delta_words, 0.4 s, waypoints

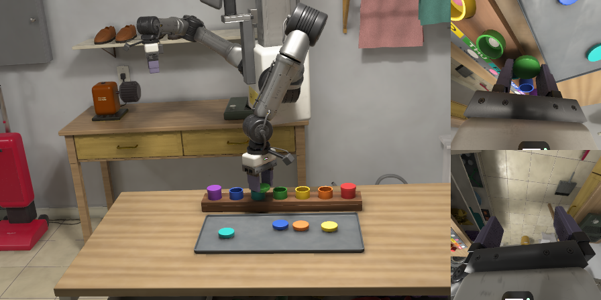R -332 432 2343, 0 100 0, -18 0 98, 94. L 52 666 1583, 0 100 0, -73 0 -69, 44. Base. Camera 763, -3 33 94, 100 8 0

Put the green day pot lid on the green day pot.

R right 0 L right 52 down 2 away 35 tipaway 0 close 6 B500500500
